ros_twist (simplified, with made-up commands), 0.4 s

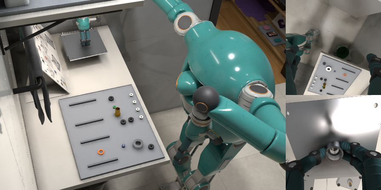R 407 -537 109, 0 0 -100, 10 99 0, 25, tips 0 -21 145, 12 20 146, -12 21 147. L 339 320 320, -1 0 -100, 96 26 -1, 126, tips 0 75 145, 12 -74 147, -12 -74 147. Base. Camera 849 885 1350, -33 -59 -74, -90 42 6

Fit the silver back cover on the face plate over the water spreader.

right_twist: {linear: {x: -0.025, y: -0.183, z: -0.048}, angular: {x: 0.00, y: 0.00, z: 0.00}}
right_gripper: {position: 0.010}
right_thumb: {thumb_x: 0.000, thumb_y: 0.000, thumb_z: 0.000}
right_index: {index_x: 0.000, index_y: 0.000, index_z: 0.000}
right_middle: {middle_x: 0.000, middle_y: 0.000, middle_z: 0.000}
left_twist: {linear: {x: 0.000, y: 0.000, z: 0.000}, angular: {x: 0.00, y: 0.00, z: 0.00}}
left_gripper: {position: 0.126}
left_thumb: {thumb_x: 0.000, thumb_y: 0.000, thumb_z: 0.000}
left_index: {index_x: 0.000, index_y: 0.000, index_z: 0.000}
left_middle: {middle_x: 0.000, middle_y: 0.000, middle_z: 0.000}
cmd_vel: {linear: {x: 0.000, y: 0.000}, angular: {z: 0.000}}
